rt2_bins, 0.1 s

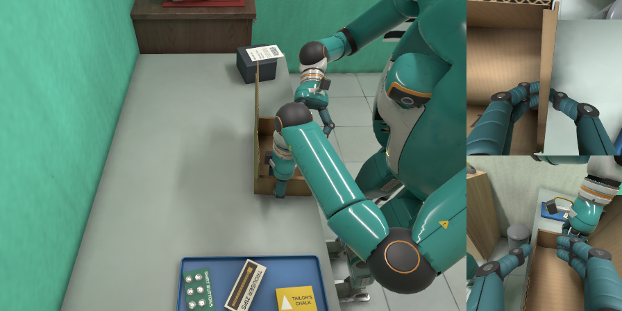R 313 26 914, 10 89 -44, 96 3 29, 39, tips 0 -29 146, 12 27 146, -12 27 147. L 397 112 828, 4 -3 -100, 4 100 -2, 3, tips 0 10 144, 12 -10 145, -12 -10 145. Base. Camera 514 585 1500, -1 -65 -76, -100 2 0

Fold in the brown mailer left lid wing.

0 137 125 129 116 121 144 174 128 128 128 128 128 128 128 128 128 134 134 128 129 128 129 255 128 128 128 128 128 128 128 128 128 128 128 128
